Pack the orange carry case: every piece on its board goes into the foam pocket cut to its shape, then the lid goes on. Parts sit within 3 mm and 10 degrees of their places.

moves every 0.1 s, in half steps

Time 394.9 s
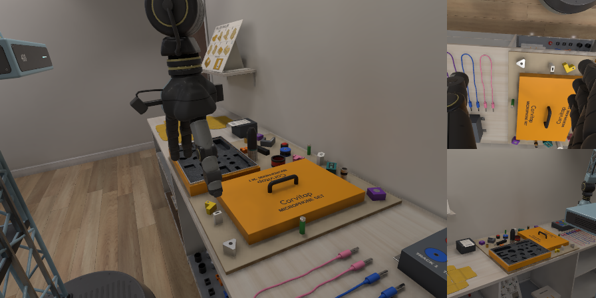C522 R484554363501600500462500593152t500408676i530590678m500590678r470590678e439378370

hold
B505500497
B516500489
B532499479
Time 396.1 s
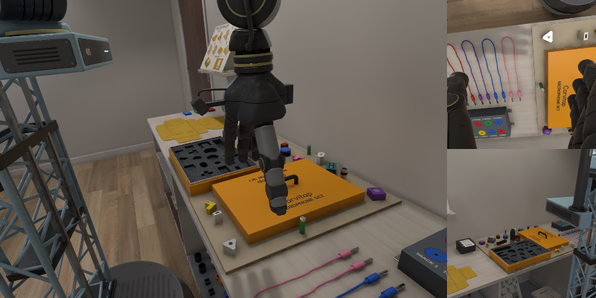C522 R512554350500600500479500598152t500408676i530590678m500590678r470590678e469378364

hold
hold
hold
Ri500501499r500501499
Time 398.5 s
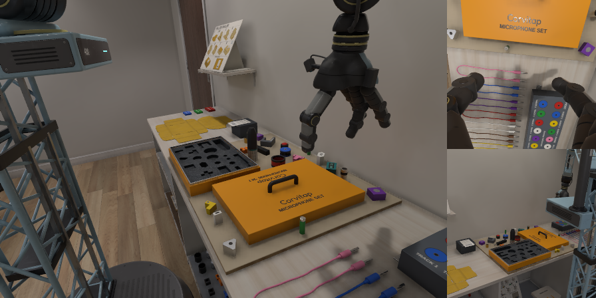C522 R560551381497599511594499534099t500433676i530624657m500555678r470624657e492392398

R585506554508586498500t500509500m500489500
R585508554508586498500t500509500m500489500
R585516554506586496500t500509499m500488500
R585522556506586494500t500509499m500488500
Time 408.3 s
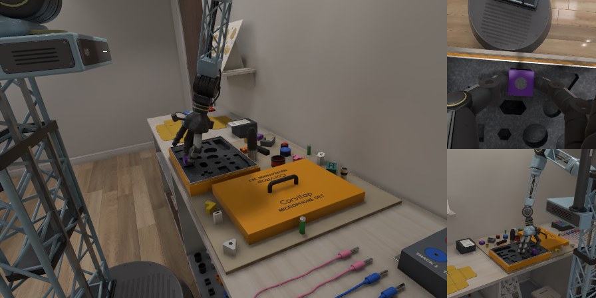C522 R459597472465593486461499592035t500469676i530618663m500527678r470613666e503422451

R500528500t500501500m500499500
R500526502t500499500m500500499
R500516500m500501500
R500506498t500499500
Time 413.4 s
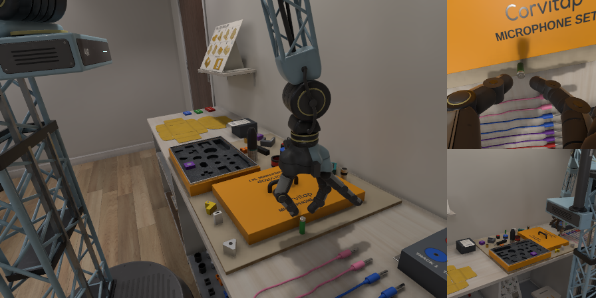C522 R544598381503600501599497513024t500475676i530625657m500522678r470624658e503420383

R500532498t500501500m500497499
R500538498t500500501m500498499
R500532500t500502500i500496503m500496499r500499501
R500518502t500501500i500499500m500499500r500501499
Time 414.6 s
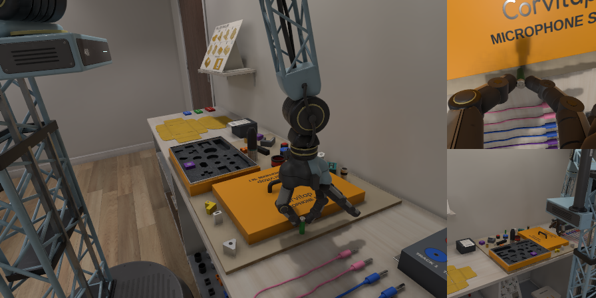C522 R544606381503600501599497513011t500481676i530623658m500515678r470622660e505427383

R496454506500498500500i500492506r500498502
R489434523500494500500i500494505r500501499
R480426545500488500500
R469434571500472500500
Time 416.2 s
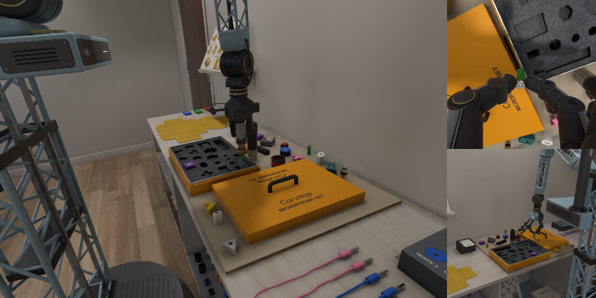C522 R509583457500600503500497600011t500480676i530613666m500515678r470618663e495400444

R449502612500440500500
R455508602500454500500
R460518588502470500500
R473528557502484500500
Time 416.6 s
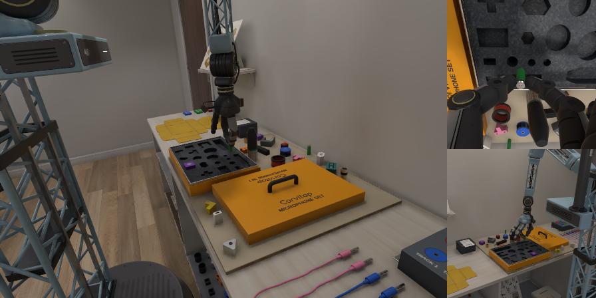C522 R499585480500600502465498594011t500480676i530613666m500515678r470618663e488402464

R489532525
R498520506
hold
R500500500500500500500
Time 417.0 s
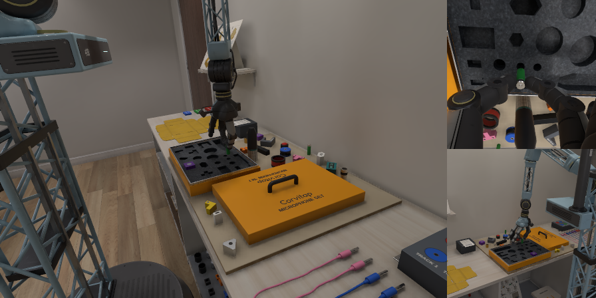C522 R498590483500600503463497593011t500480676i530613666m500515678r470618663e488406469

hold
hold
hold
hold
R500498498
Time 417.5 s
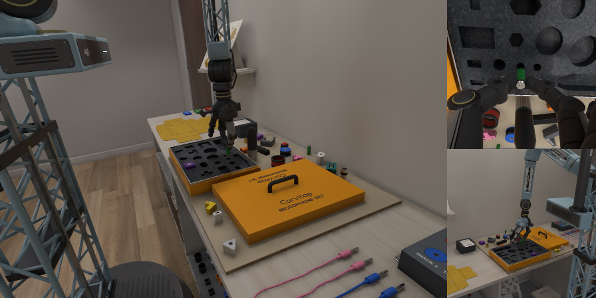C522 R498590483499600503463497593011t500480676i530613666m500515678r470618663e488406469

hold
hold
hold
R498510500498500500500
R498520500496500500500
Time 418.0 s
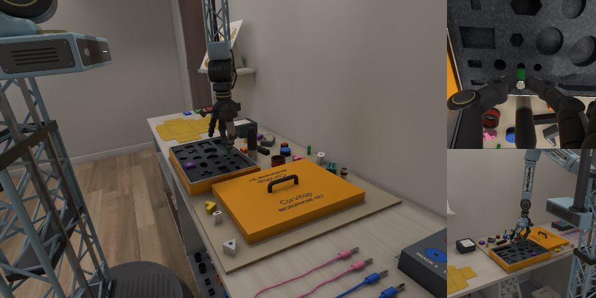C522 R498590483500600503463497593011t500480676i530613666m500515678r470618663e488407470

R498526500
R500528500
R500530500
R500530500m500498499
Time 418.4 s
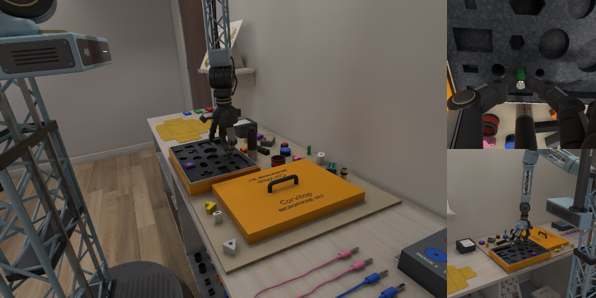C522 R497597483499600501463499593011t500480676i530613666m500515678r470618663e489412474

R500526500t500501500m500499500
R500522500t500499500m500501500
R500514500
R500506500t500498500m500501500
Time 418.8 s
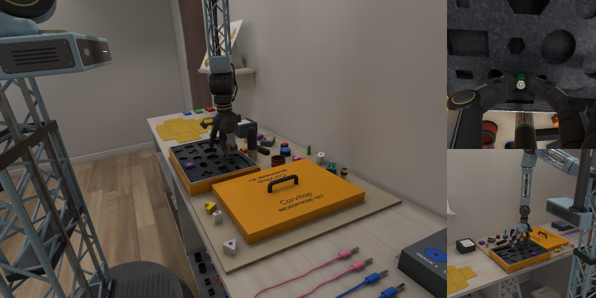C522 R497602483499600501463499593013t500480676i530613666m500516678r470618663e489417476

Rm500501500
Rt500498500m500502500
Rt500499500i500504497m500503500r500502498
Ri500507494r500504496
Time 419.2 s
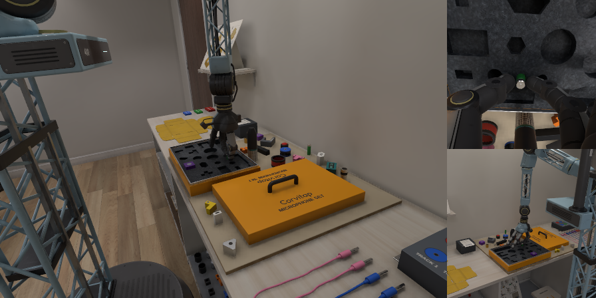C522 R497602483499600501463499593017t500478676i530614666m500518678r470618663e489417477

R500496500i500509493m500502500r500505495
R500478500t500496500i500507494m500505500r500505496
R500460502500502498500t500493500i500505496m500508500
R502464504502506492500t500490500m500510500r500505496
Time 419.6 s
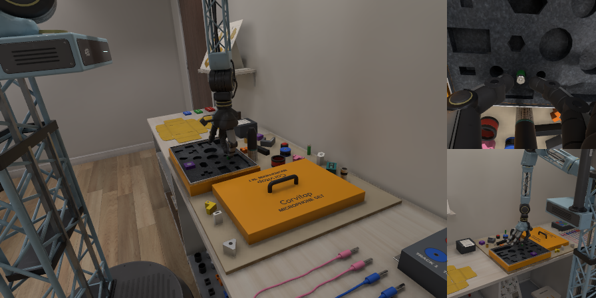C522 R497599483500600501463499593022t500476676i530622659m500521678r470619662e488413476

R502478508503510486500t500489500i500504497m500511500r500505496
R503486512505514484500t500489500i500502498m500511500
R505484512505514482500
R506484508505514482500e435500573
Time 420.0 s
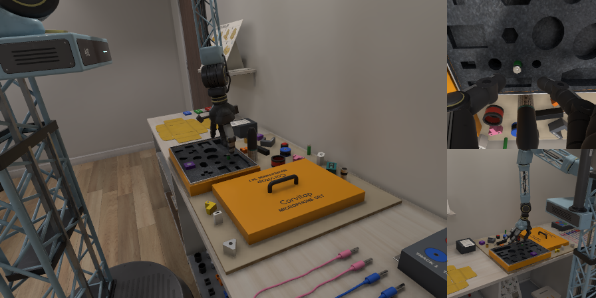C522 R498593485511599504472499596048t500463676i530623659m500535678r470624658e474410492

R504486510505514482500i500503498e441504565
R507492514505516478500e427516577
R509494518503520472500i500502498e412528590
R509496522503522470500e408536588
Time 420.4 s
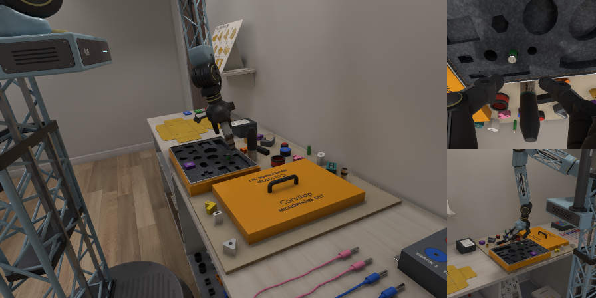C522 R500591488524597506482498598052t500462676i530624657m500537678r470624657e461413507

R511496522503520470500e409538580
R509498520503520470500e409544574
R509500522501522470500e403548572
R509502524499522470500e395556571
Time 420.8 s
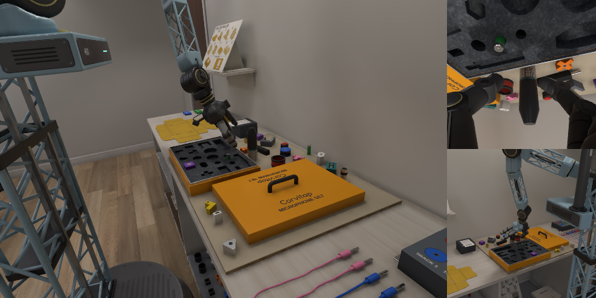C522 R503590493547588502500498600052t500461676i530625657m500537678r470625657e443421521

R509504524499520468500e393562567
R509504522497520468500e389568561
R509506524497522470500e382574555
R507514524497518476500e394576545
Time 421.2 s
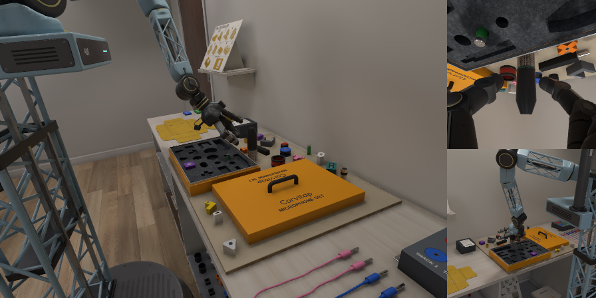C522 R506590498564576492516497599052t500461676i530625657m500537678r470625657e421433534

R507524520497510484500e413576534
R505522512498504492500e451556518
R500510504500502496500e480522507
Re492504502
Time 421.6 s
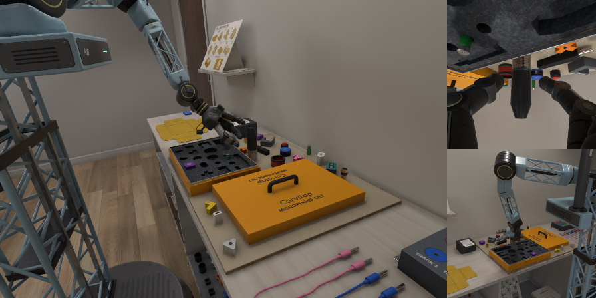C522 R507594501569571487521497598052t500461676i530625657m500537678r470625657e410444538

hold
R500502500
R512510497
R526520493
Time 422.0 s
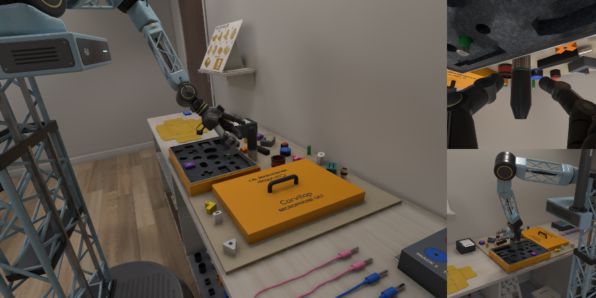C522 R508594500570571487521497598052t500461676i530625657m500537678r470625657e410445538

R542526490
R550528492
R548522492
R540510490t500502500m500499500
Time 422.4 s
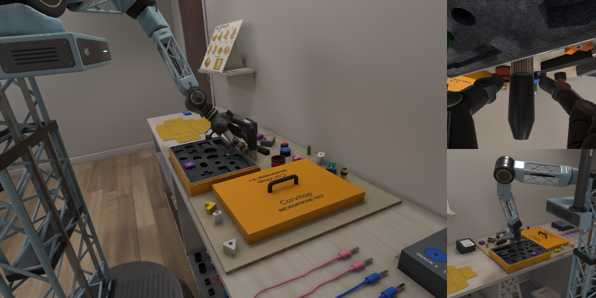C522 R517600498570571487521497598052t500461676i530625657m500537678r470625657e419451537

R524500495t500505500m500495500
Rt500509500m500492500
Rt500511500m500489500
Rt500512500m500489500
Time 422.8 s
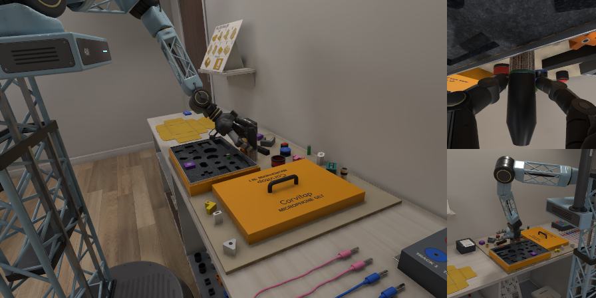C522 R520600498570571487521497598039t500468676i530625657m500530678r470625657e423451536

Rt500502499i500499501m500496499
Rt500506497i500495505m500488496r500496503
Rt500511495i500493506m500480492r500493506
R500498500t500513495i500493506m500479492r500493506
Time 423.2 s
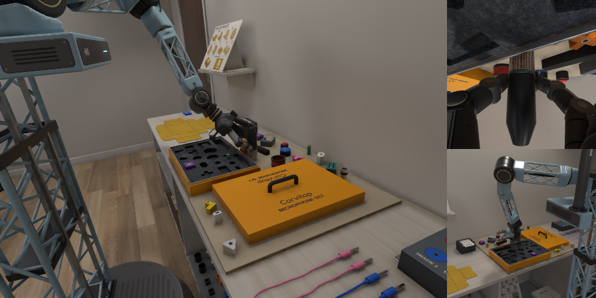C522 R520600498570571487521497598036t500469676i530621660m500529678r470621660e423451536

R500480500t500515496i500492506m500479493r500492506
R500454500i500492506r500492506
R498438502502504504500t500515496i500492506r500492506
R492434504504506510500i500492505r500492505
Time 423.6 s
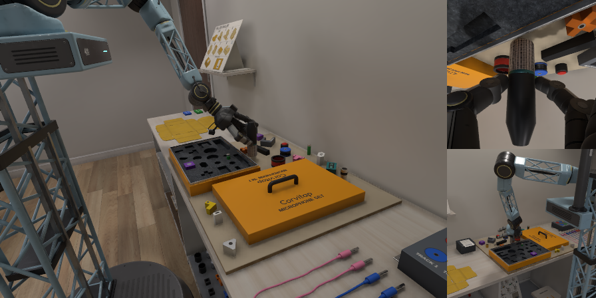C522 R520594498569571487521497598035t500470676i530613666m500528678r470613666e423442535

R490452508509512520500i500492505r500492505
R490476508513518531500m500479493r500493504
R492490508518522537500i500494504r500493504
R492490508518522537500
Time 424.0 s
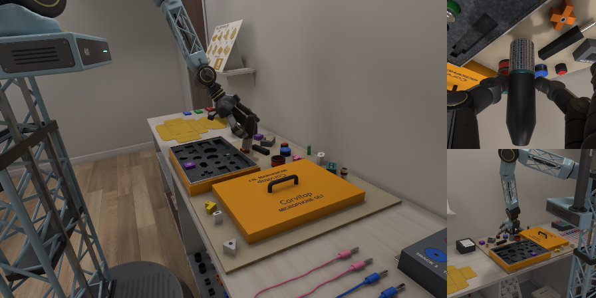C522 R518586500552585487534493594035t500470676i530604672m500528678r470603673e437422525

R490492510520520535500r500495502
R490494510519518531500i500500499r500496502
R494496506519518529500
R494498506521518527500i500500499r500496501
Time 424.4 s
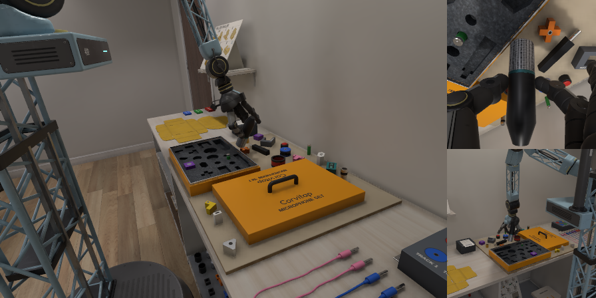C522 R515585502530595493549491587035t500470676i530601674m500528678r470598675e457410508

R494498508521518527500i500496502r500497501
R494498506521516527500i500494503
R492498506521516525500
R492498506523516523500e581494394
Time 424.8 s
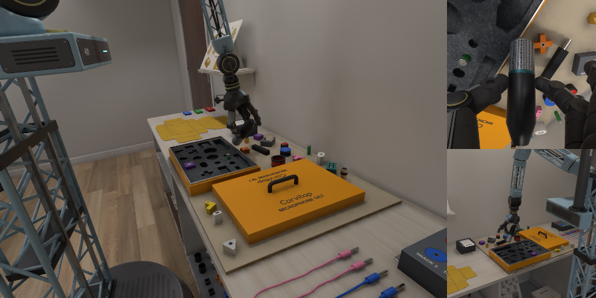C522 R513585504512599505561489578035t500470676i530596676m500528678r470595676e475405488

R492498506523516523500e575502397
R494498506523514521500e570508399
R494500504523514521500
R490500504525516521500e565522391
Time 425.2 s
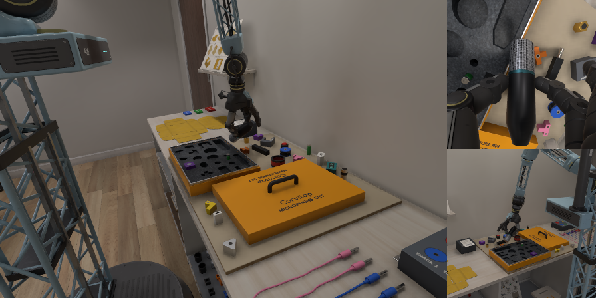C522 R512585505498598520571487569035t500470676i530596676m500528678r470595676e489406468

R490500504527516521500e561528389
R490500506527516519500e557534387
R492500506527518519500e553540388
R490500504527518519500e545544396
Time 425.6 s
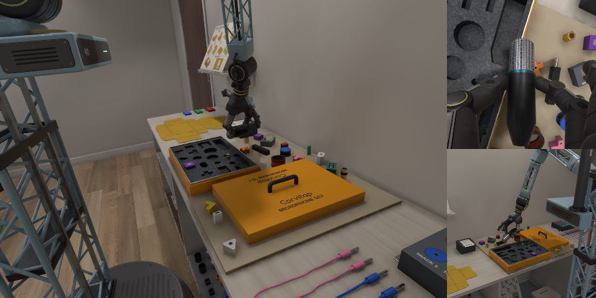C522 R510585507490593536579486559035t500470676i530596676m500528678r470595676e501412446

R488502507531518519500e543552390
R486502509533518519500e543568378
R486500509535520518500e537574378
R486500509535520518500e527574397
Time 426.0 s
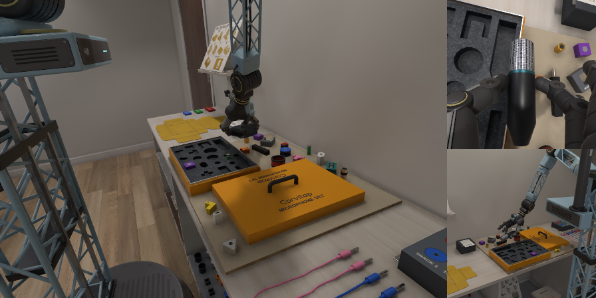C522 R507585509484579559589486543035t500470676i530596676m500528678r470595676e509424423

R467502525529516513500e519566431
R442506549516508505500e513556467
R428516557
R434528553
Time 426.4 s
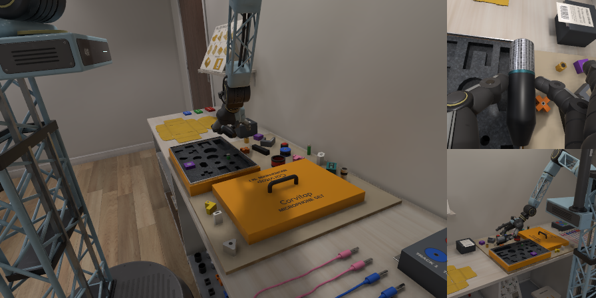C522 R496587518484570569593486535035t500470676i530596676m500528678r470595676e512437414

R454534536
R473538519
R488532509
hold
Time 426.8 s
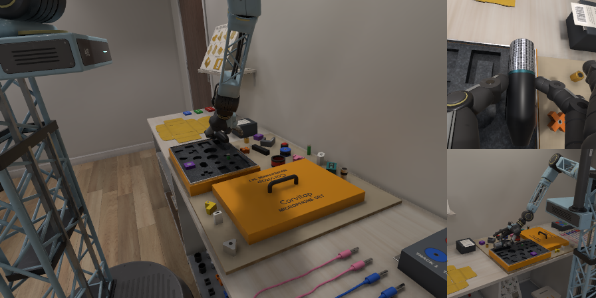C522 R490595523484570570593487535035t500470676i530596676m500528678r470595676e513447417

hold
hold
hold
hold
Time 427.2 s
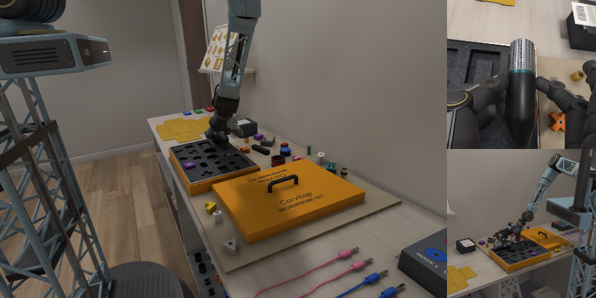C522 R490595523484570570593486535035t500470676i530596676m500528678r470595676e513447417

R500510498498500500500
R502522498496500498500
R500526500
R500524500498500498500
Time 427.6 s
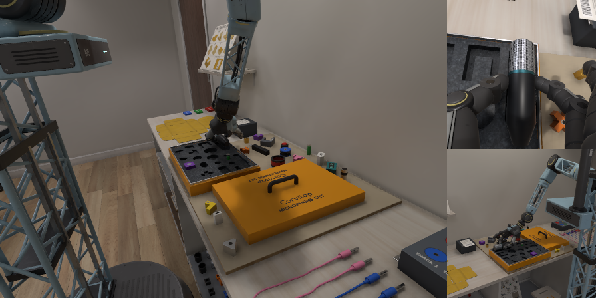C522 R490599523484571568593487535035t500470676i530596676m500528678r470595676e514449420

R500514500
hold
hold
hold
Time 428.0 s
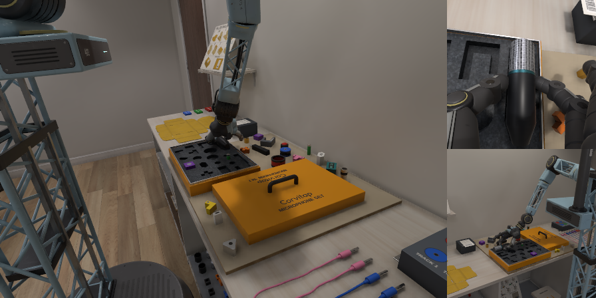C522 R490601523485572568593486535035t500470676i530596676m500528678r470595676e514450422

Rt500507498m500489497
Rt500501500m500499500
Rt500499500m500501500
Rt500498500i500502499r500502499
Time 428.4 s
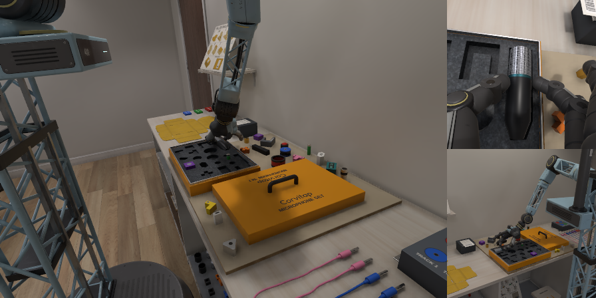C522 R490601523485572568593486535034t500470676i530596676m500528678r470595676e514450422

Rt500494500i500515492m500506500r500515492
Ri500519489m500505500r500520489
Rt500496500i500521486r500520488
R498500500i500514490r500516489
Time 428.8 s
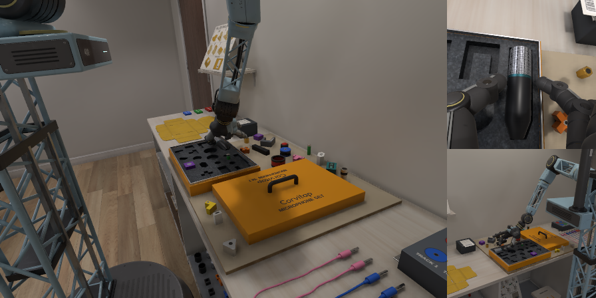C522 R490601523485572568593486535044t500465676i530616664m500533678r470616665e514450422

Ri500510492r500510492
R500500500i500506495r500506494
Rr500504496
Ri500502498r500504496
hold
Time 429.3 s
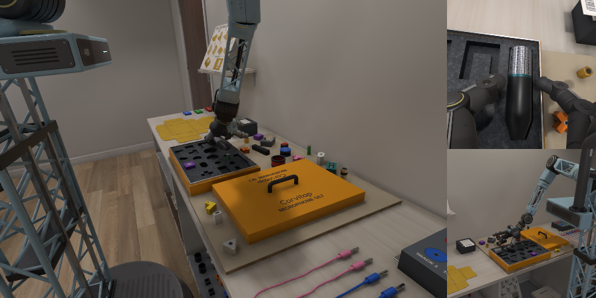C522 R490601523485572568593486535045t500465676i530624658m500533678r470620661e514450422

R500490502e500500490
R502474502e499484486
R519468515492498498500t500503500m500497500r500504496
R542474536476496493500t500505500m500495500
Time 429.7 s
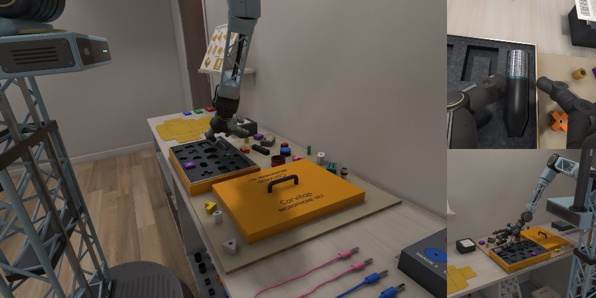C522 R492597524485573567592486536044t500465676i530624657m500533678r470621660e513446421

R556488554463496490500
R563492561455494488500t500505500m500496500e489478569
R565494557453494486500t500503499i500499501m500495499r500504497e486492583
R567496559451494484500t500501500i500501500m500499500r500505496e475488617
